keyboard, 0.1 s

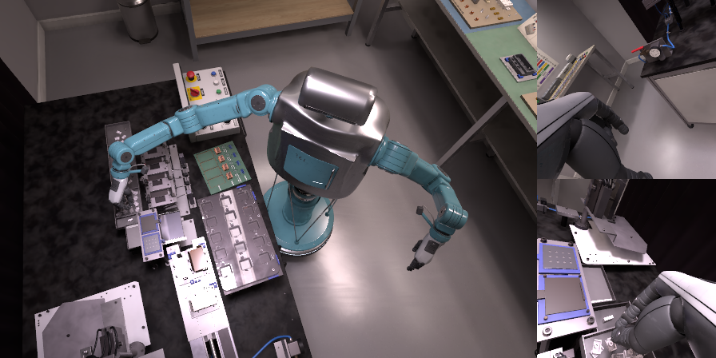R -452 1281 510, 18 98 -11, -52 0 -86, 0, tips 15 39 124, 17 53 126, 6 44 68. L 580 1210 304, 0 100 0, 44 0 90, 39, tips 15 -10 124, 15 -84 125, 6 -44 74. Base. Camera 1634, 5 89 44, 100 -6 0

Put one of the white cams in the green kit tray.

R> d12 r13 w1 q2
